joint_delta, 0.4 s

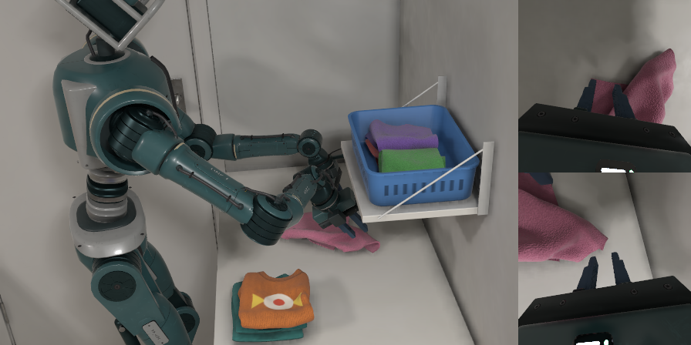R joints 53 35 -82 91 25 -61 2, 554 -152 838, 58 0 -81, 76 -37 54, 26. L joints 34 -7 -26 60 10 -70 -3, 581 11 807, 35 -20 -91, -48 -88 0, 31. Torso joints 465. Base. Camera -25 -1564 1845, 20 85 -48, 96 -27 -8

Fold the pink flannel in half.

R500500500500500500500500 L499496497460496533498500 B500500500
